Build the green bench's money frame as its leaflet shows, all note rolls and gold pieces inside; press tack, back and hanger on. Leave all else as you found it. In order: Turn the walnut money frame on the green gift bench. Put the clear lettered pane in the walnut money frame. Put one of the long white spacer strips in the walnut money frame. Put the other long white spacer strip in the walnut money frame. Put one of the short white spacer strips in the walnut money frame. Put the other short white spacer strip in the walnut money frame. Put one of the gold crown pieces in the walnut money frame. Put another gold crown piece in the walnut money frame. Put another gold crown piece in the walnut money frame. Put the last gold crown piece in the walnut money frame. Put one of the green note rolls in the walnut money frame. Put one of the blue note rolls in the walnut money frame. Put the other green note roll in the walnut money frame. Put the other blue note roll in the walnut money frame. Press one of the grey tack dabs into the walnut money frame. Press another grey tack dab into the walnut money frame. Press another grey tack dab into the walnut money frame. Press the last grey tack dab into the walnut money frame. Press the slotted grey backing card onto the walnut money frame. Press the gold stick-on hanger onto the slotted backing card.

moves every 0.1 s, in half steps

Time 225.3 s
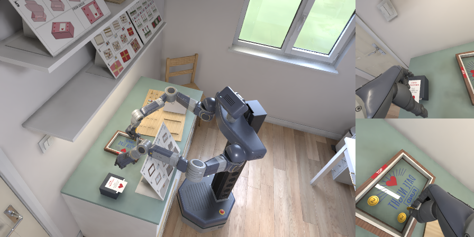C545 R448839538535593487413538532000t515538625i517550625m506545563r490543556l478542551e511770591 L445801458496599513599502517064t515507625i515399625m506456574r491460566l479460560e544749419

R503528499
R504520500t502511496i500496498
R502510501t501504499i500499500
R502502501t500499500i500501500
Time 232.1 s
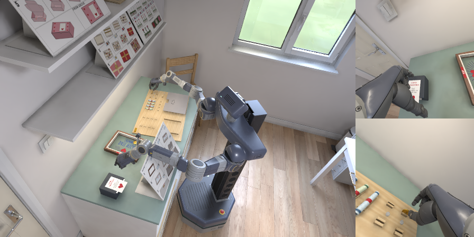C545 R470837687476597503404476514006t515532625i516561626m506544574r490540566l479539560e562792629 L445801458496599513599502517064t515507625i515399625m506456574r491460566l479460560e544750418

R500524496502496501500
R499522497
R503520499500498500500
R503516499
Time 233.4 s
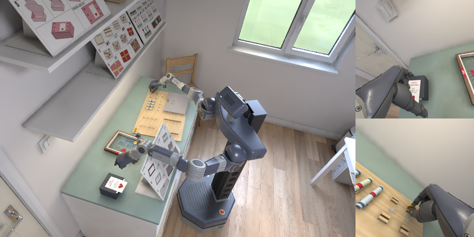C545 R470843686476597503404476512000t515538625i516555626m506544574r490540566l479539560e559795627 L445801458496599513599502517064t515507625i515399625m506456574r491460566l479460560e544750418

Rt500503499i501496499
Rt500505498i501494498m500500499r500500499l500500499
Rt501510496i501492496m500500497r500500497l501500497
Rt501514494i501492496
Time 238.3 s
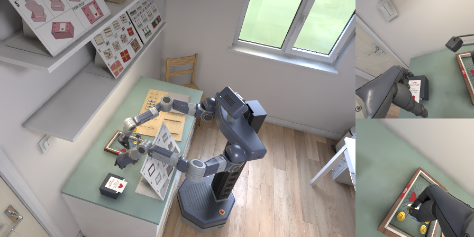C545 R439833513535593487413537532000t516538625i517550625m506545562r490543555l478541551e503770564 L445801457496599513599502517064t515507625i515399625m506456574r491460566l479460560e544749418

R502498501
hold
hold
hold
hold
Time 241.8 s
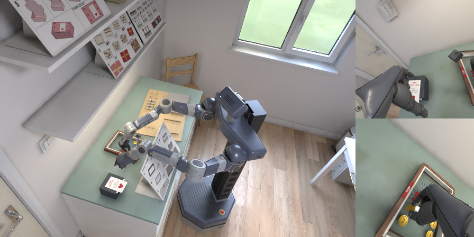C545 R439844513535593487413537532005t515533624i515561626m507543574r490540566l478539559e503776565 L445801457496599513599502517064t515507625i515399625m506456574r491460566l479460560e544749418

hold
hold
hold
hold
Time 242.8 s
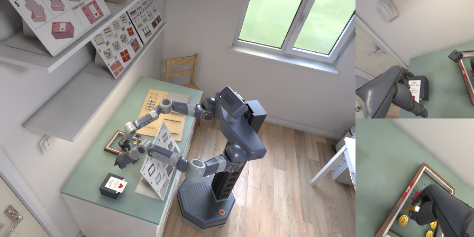C545 R438844514535593487413537532005t515533624i515561626m507543574r490540566l479539560e503776565 L445801458496599513599502517064t515507625i515399625m506456574r491460566l479460560e544749419

R486492507
R488478507
R494464508t500499500i500501500
R500462518499500502500
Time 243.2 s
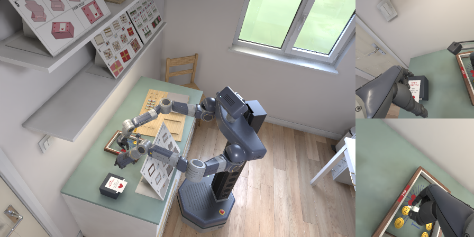C545 R436838515535593487413537532005t515532625i516562625m507543575r490540566l479539560e503775564 L445802458496599513599502517064t515507625i515399625m506456574r491460566l479460560e544749419

R508470530499498502500t500496500i499503500e507480532
R517482552500496504500t500497500e510482558
R522488570501496507500t500497500i499503500e517484577 L502498501
R527492583503496508500t500496500i500504500e524488584
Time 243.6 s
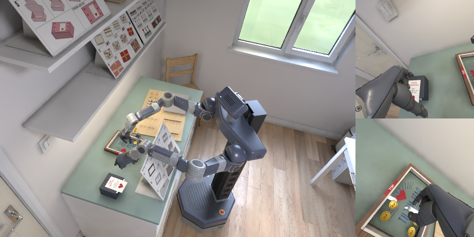C545 R439835528531594489411533530010t515529625i515564625m507543575r490540566l479539560e505770577 L445801458496599513599502517064t515507625i515399625m506456574r491460566l479460560e544749419

R529492589503496508500t500497500e530488583
R530492591503496508500t500495500i500505500e537488581
R530494591503496508500t500497500i500503500e541490577
R528494591503496508500t501495500i500506500e545494572
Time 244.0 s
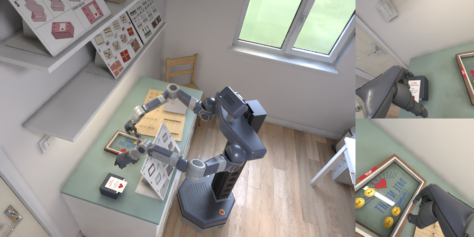C545 R445834548525596492408527528017t515524625i515569625m507543575r490540566l479539560e514767596 L445801458496599513599502517064t515507625i515399625m506456574r491460566l479460560e544749419

R528494591503496508500t501497500i500503500e550494568
R529494589501496507500t500494500i500506500e552494562
R531496590501494507500t500497500i500503500e558496560
R528496591503494508500t500494500i500506500e558496554
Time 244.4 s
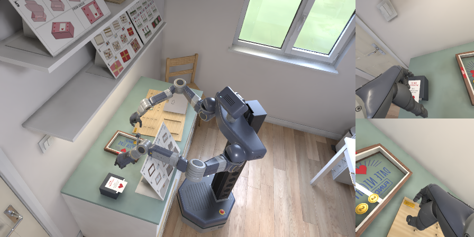C545 R450833568520598494405521525025t515519625i515575626m507543575r490540566l479539560e527765611 L445801458496599513599502517064t515507625i515399625m506456574r491460566l479460560e544749419

R528496591503496508500t500497500i500503500
R529498589503496508500t500494500i500506500
R529500589503496508500t500497500i500503500
R529502589503496508500t500494500i500506500e566510538
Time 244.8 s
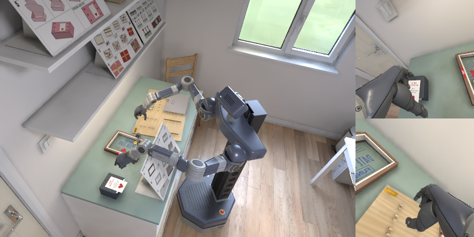C545 R456833589514599496404514522033t515514625i515580626m507543575r490540566l479539560e541766622 L445801458496599513599502517064t515507625i515399625m506456574r491460566l479460560e544749419

R529502589502496510500t500497500i500503500e566508533
R531504590500496509500t500494500i500506500e564514528
R531504590501496507500t500496500i500503500e562514523
R528504591503496508500t500494500i500506500
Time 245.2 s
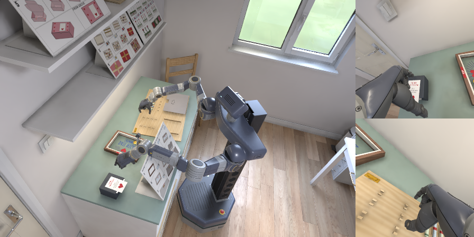C545 R462835609508600498402508519042t515508625i515586626m507543575r490540566l479539560e557769629 L445801458496599513599502517064t515507625i515399625m506456574r491460566l479460560e544750419

R528504591503496508500i500503500
R530504587502496510500t500494500i500505500
R527502583502496510500t500495500i500504500e545520508
R522502566502496505500t500496500i500504500
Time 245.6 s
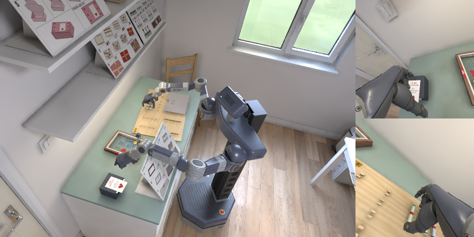C545 R467836628501600499401501516051t515502625i515592626m507543575r490540566l479539560e569774632 L445801458496599513599502517064t515507625i515399625m506456574r491460566l479460560e544750419

R516502545501498503500
R508500521501498503500
hold
hold
hold
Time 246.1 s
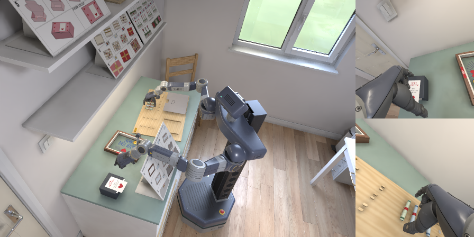C545 R468836632500600500401500515053t515501625i515593626m507543575r490540566l479539560e572776632 L445801458496599513599502517064t515507625i515399625m506456574r491460566l479460560e544750419

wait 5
R504498497
hold
hold
hold
R499510497
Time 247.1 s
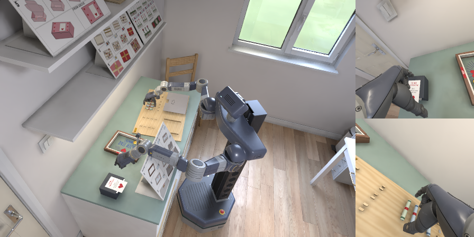C545 R468836632500600500401500515053t515501625i515593626m507543575r490540566l479539560e573776632 L445801458496599513599502517064t515507625i515399625m506456574r491460566l479460560e544750419

R497524496
R498532499
R500532500
R501528498
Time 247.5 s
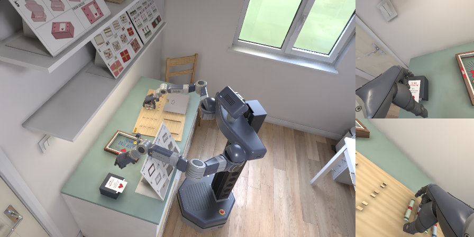C545 R468844632500600500401500515053t515501625i515593626m507543575r490540566l479539560e571780632 L445801458496599513599502517064t515507625i515399625m506456574r491460566l479460560e544750419

R501522498
R501512498e494502499
hold
hold
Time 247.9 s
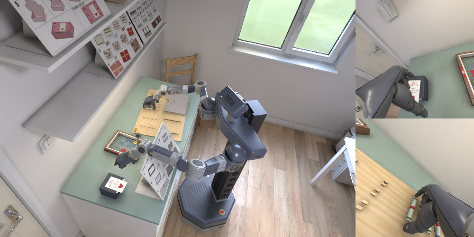C545 R467846632500600500401500515053t515501625i515593626m507543575r490540566l479539560e571781632 L445801458496599513599502517064t515507625i515399625m506456574r491460566l479460560e544749419

hold
Rt500507500i500493500
Rt500511500i500489500
Ri500489500
Rt500502500i500498500m500500499l500500499
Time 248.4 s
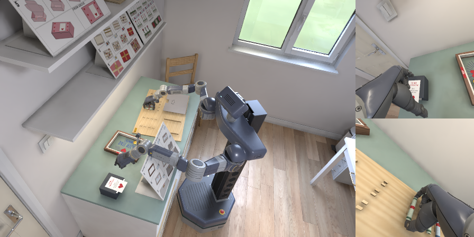C545 R467846632500600500401500515042t515508625i515586626m507543575r490540566l479539560e571781632 L445801458496599513599502517064t515507625i515399625m506456574r491460566l479460560e544750419

Rt500505500i500495500m500500497r500500498l500500498
Rt501510500i501490500r500500497l500500497
Rm500500497r500500497
Rt501511499i501488499m500500497r500500497l501500497
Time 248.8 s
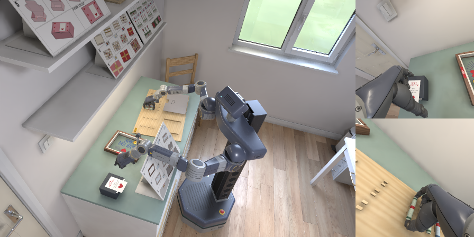C545 R467846632500600500401500515041t515509625i515585626m507543571r490540563l479539557e571781632 L445801458496599513599502517064t515507625i515399625m506456574r491460566l479460560e544750419

Rt500511499m500500497r500500497
Rm500500497r500500497l501501498
Rm500500497r500500497l500500498
R503492499
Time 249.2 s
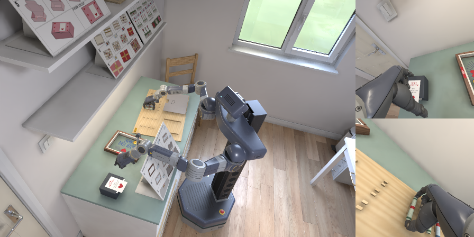C545 R467846632500600500401500515041t515509624i515585625m507544567r491540559l479540554e571781632 L445801458496599513599502517064t515507625i515399625m506456574r491460566l479460560e544750419

R503482499m500500497r500501497l500500498
R502468496
R503456495
R497454479500502500500m500501498r499501499l500501499
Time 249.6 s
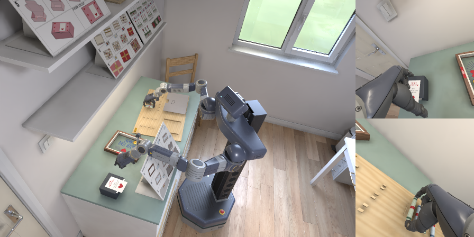C545 R467839631500600500401500515041t515508624i515585625m507544565r491541557l479540552e571778632 L445801458496599513599502517064t515507625i515399625m506456574r491460566l479460560e544750419

R487466452500504500500e475466497
R476478425500504500500
R471486407500504500500m500501499r500502499l500501499
R471490398500506500500
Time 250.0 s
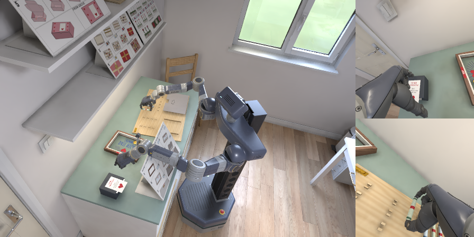C545 R462835614500600500402500518042t515508624i515585625m507545563r490542556l478541551e565772631 L445801458496599513598502517064t515507625i515399625m506456574r491460566l479460560e544750419

R470490395500506500500e433482484
R469490397500506500500e429478477
R469492397500506500500
R470494395500506500500
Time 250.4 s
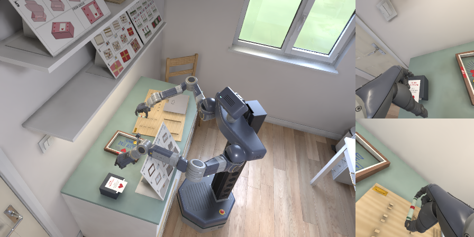C545 R454833591500600500403500523042t515508624i515585625m507545563r490543556l478542551e550769626 L445802458496599513598502517064t515507625i515399625m506456574r491460566l479460560e544750419

R470492395499506502500
R470496395499506502500e417496452
R469498397500506500500e417494446
R469500397500506500500e417500437
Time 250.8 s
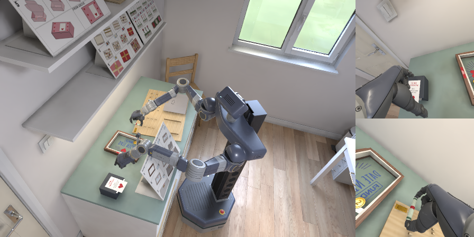C545 R447833569500600500404500527042t515508624i515585625m507545563r490543556l478542551e533768616 L445801458496599513599502517064t515507625i515399625m506456574r491460566l479460560e544750419

R470502395500506500500
R472502396500506500500
R471502398502506501500e432510419
R471504398502506501500e439506414
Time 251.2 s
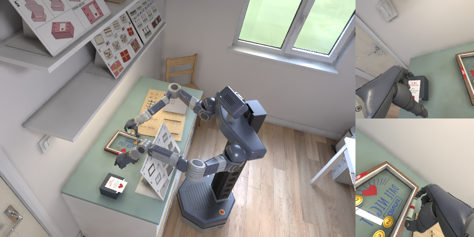C545 R440834546500600500405500532042t515508624i515585625m507545563r490543556l478542551e517769601 L445801458496599513599502517064t515507625i515399625m506456574r491460566l479460560e544749419

R472504400499506502500e445510410
R476504416e459514423
R484502440500502500500e473508441
R492500465500502500500e482506458
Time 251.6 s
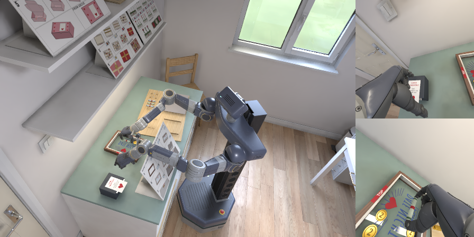C545 R435835530500600500406500535042t515508624i515585625m507545563r490543556l478542551e508771584 L445801458496599513599502517064t515507625i515399625m506456574r491460566l479460560e544749419

R497498488
hold
hold
hold
hold
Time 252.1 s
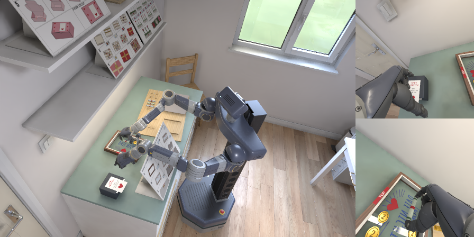C545 R434835529500600500406500535042t515508624i515585625m507545563r490543556l478542551e507771583 L445801458496599513599502517064t515507625i515399625m506456574r491460566l479460560e544749419

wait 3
Rt502512500
hold
R502498501
hold
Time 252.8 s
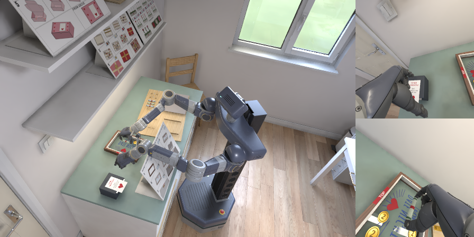C545 R434835529500600500406500535042t516509625i515585625m507545563r490543556l478542551e507771583 L445801458496599513599502517064t515507625i515399625m506456574r491460566l479460560e544749419

hold
R504514500
R505528498t500511499
R505536498
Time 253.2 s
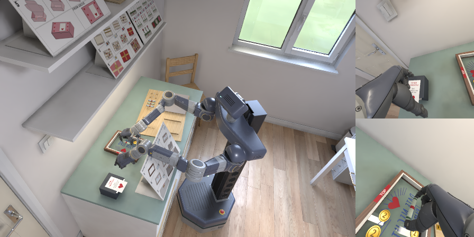C545 R435839529500600500406500535042t516508625i515585625m507545563r490543556l478542551e507773583 L445801458496599513599502517064t515507625i515399625m506456574r491460566l479460560e544749419

R503534499
R503530499
R503522499
R503514499
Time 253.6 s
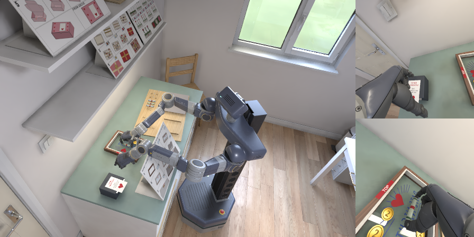C545 R435846529500600500406500535042t516508624i515585625m507545563r490543556l478542551e507777582 L445801458496599513599502517064t515507625i515399625m506456574r491460566l479460560e544749419

Rt500509500i501492500
Rt500503500i500497500
Rt500499500i500501500
Rt500498500i500502500
Rt500499500i500501500
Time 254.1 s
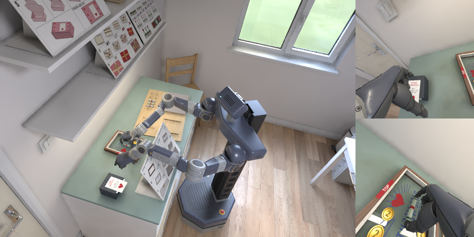C545 R435846529500600500406500535045t516506624i515587625m507545563r490543556l478542551e507778582 L445801458496599513599502517064t515507625i515399625m506456574r491460566l479460560e544749419

Rt500498500i500501500
Rt500497500i500502500
hold
Rt500499500i500502500m500499505r500498504l500498504
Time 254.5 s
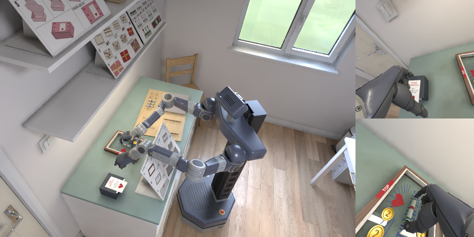C545 R435846529500600500406500535048t516504624i515588625m507545563r490543556l478542551e507778582 L445801458496599513599502517064t515507625i515399625m506456574r491460566l479460560e544749419

Rm500498507r500499504l500499503
Rm500498507r500498507l501498506
Rm500500506l500500503
Rm500500505r500500504l500500503
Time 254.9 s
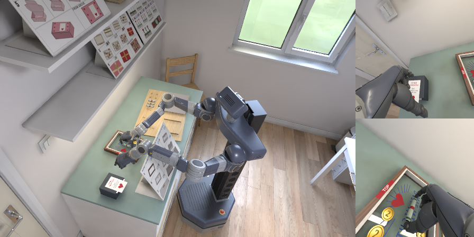C545 R435846529500600500406500535048t516504624i515589625m507543572r490540563l478540557e507778582 L445801458496599513599502517064t515507625i515399625m506456574r491460566l479460560e544749419

Rt499500500r500500502l500500502
Rr500500502
R503494499t500498500i500502500
R503480499r500500501l501500501e499486497 Le496502503
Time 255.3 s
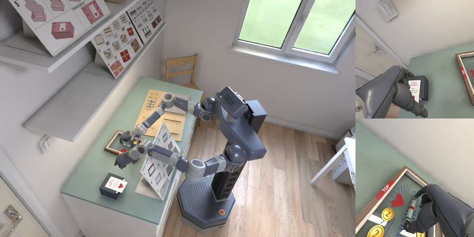C545 R435845529500600500406500535049t515503624i515590625m507543574r490541565l478540559e507777582 L445801458496599513599502517064t515507625i515399625m506456574r491460566l479460560e544749419

R504464502t500497500i500504500
R506454512
R510454527500498500500
R518468555500496500500t500499500
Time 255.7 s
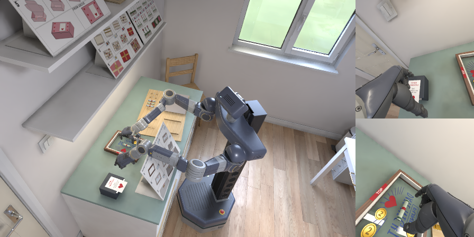C545 R436836533500600500406500534053t515501624i515593625m507543574r490541566l479540559e508772586 L445801458496599513599502517064t515507625i515399625m506456574r491460566l479460560e544749419

R526484581500496500500e536486570
R530492596500496500500e546484577
R532494601500496500500e554492578
R533494604500496500500e563494578
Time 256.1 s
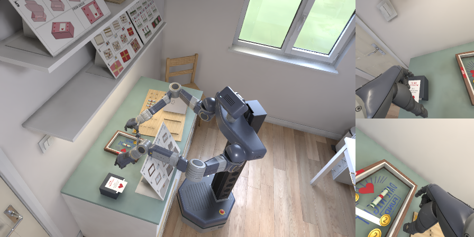C545 R442835554500600500405500531053t515501624i515593625m507543574r490541566l479540559e518769603 L445801458496599513599502517064t515507625i515399625m506456574r491460566l479460560e544749419

R532492601500496500500e566492571
R532492601500496500500e568494563
R532494601500496500500e570498557
R532494601500496500500e573500552
